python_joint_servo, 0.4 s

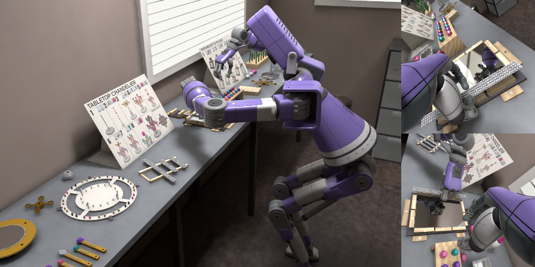R joints 148 74 -83 116 107 -74 1, 471 -231 203, 0 0 -100, 71 70 0, 35, tips 15 22 125, 23 71 125, 6 72 126, -10 40 66. L joints 123 22 -84 82 111 -70 -47, 529 -40 46, 0 4 -100, 23 97 4, 6, tips 18 -31 107, 19 -61 109, 7 -44 67, -10 -42 59. Torso joints 254. Base. Camera 76 1629 827, 25 -86 -45, -97 -26 -3
right.servo_j([2.580, 1.290, -1.455, 2.018, 1.874, -1.299, 0.012])
right.gripper.move(0.035)
right.move_thumb(0.015, 0.022, 0.125)
right.move_index(0.023, 0.071, 0.125)
right.move_middle(0.006, 0.072, 0.126)
right.move_ring(-0.010, 0.040, 0.066)
left.servo_j([2.149, 0.386, -1.465, 1.427, 1.941, -1.216, -0.825])
left.gripper.move(0.006)
left.move_thumb(0.018, -0.031, 0.107)
left.move_index(0.019, -0.061, 0.109)
left.move_middle(0.007, -0.044, 0.067)
left.move_ring(-0.010, -0.042, 0.059)
torso.move(0.254)
base.move(0.000, 0.000, 0.000)

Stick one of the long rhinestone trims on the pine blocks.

right.move_thumb(0.015, 0.021, 0.125)
right.move_index(0.023, 0.070, 0.125)
left.servo_j([2.115, 0.356, -1.474, 1.372, 1.940, -1.233, -0.855])
left.gripper.move(0.002)
left.move_thumb(0.018, -0.033, 0.105)
left.move_index(0.019, -0.057, 0.107)
left.move_ring(-0.010, -0.041, 0.060)
